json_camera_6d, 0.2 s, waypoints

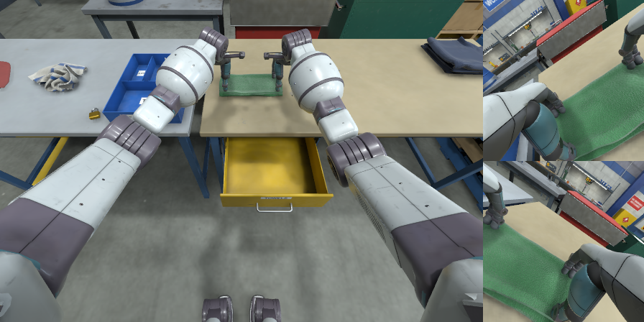R 166 -377 917, 0 53 85, 0 -85 53, 72, tips 21 12 153, 30 104 155, 6 105 155. L -74 -377 914, 0 54 84, 0 84 -54, 71, tips 21 -12 153, 30 -104 155, 6 -104 155. Base. Head 0 58. Camera 1439, 0 -53 -85
{"right": {"position": [0.166, -0.377, 0.917], "rotation": [-1.000, 0.006, 0.000, -0.005, -0.847, 0.531], "gripper": 0.072, "thumb": [0.021, 0.012, 0.153], "index": [0.030, 0.104, 0.155], "middle": [0.006, 0.105, 0.155]}, "left": {"position": [-0.074, -0.377, 0.914], "rotation": [1.000, -0.001, -0.005, -0.002, 0.845, -0.535], "gripper": 0.071, "thumb": [0.021, -0.012, 0.153], "index": [0.030, -0.104, 0.155], "middle": [0.006, -0.104, 0.155]}, "base": [0.000, 0.000, 0.000], "head": [0.001, 1.013]}

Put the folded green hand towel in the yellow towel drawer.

{"right": {"position": [0.167, -0.372, 0.932], "rotation": [-1.000, 0.002, -0.002, -0.003, -0.852, 0.523], "gripper": 0.072, "thumb": [0.021, 0.012, 0.153], "index": [0.030, 0.104, 0.155], "middle": [0.006, 0.105, 0.155]}, "left": {"position": [-0.072, -0.370, 0.930], "rotation": [1.000, -0.001, -0.004, -0.002, 0.849, -0.529], "gripper": 0.071, "thumb": [0.022, -0.012, 0.153], "index": [0.030, -0.104, 0.155], "middle": [0.006, -0.104, 0.155]}, "base": [0.000, 0.000, 0.000], "head": [0.003, 1.014]}
